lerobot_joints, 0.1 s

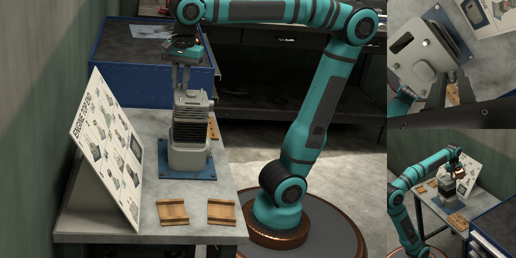R joints -9 -18 108 0 89 126, 470 66 233, 0 0 -100, 89 -45 0, 19. Camera 665 1305 728, -17 -88 -45, -98 15 9
{"j1.pos": -9.1, "j2.pos": -17.5, "j3.pos": 108.3, "j4.pos": 0.1, "j5.pos": 89.1, "j6.pos": 126.0, "grip.pos": 17}

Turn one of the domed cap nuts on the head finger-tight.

{"j1.pos": -9.0, "j2.pos": -17.5, "j3.pos": 108.3, "j4.pos": 0.1, "j5.pos": 89.2, "j6.pos": 92.9, "grip.pos": 17}
